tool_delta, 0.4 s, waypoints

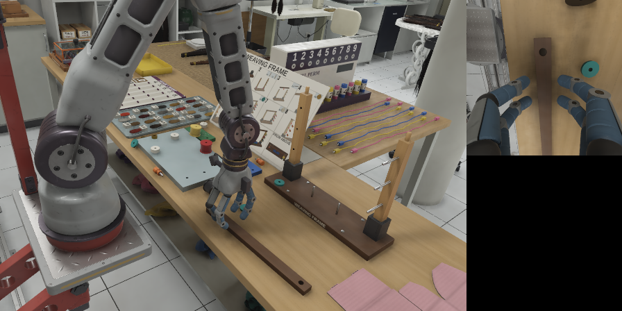R 40 611 741, 0 100 0, 76 0 64, 41, tips 18 -29 147, 18 28 147, -18 29 146, -18 -29 147. Base. Camera 648, 4 51 86, 100 -8 0

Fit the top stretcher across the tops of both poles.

R500500520500500500501t500500500i500500500m500501500r500500500 B500501500
